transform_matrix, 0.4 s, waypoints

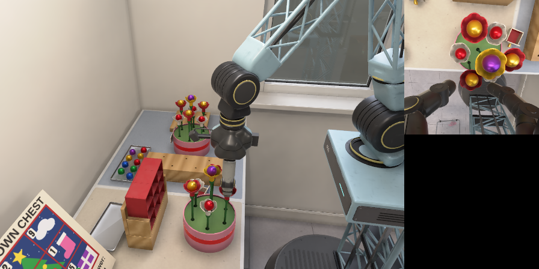R 495 214 254, 0 -4 -100, 3 -100 4, 54, tips 0 -40 176, 30 124 157, 0 37 178, -30 125 157. Base. Camera 473 820 786, 13 -83 -54, -99 -16 0
matrix: 1.000 0.028 0.001 0.495 0.028 -0.999 -0.039 0.214 0.000 0.039 -0.999 0.254; gripper: 0.054; thumb: 0.000 -0.040 0.176; index: 0.030 0.124 0.157; middle: 0.000 0.037 0.178; ring: -0.030 0.125 0.157
base: 0.000 0.000 0.000

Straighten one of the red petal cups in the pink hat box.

matrix: 1.000 0.028 0.001 0.495 0.028 -0.999 -0.039 0.214 0.000 0.039 -0.999 0.223; ring: -0.030 0.124 0.158
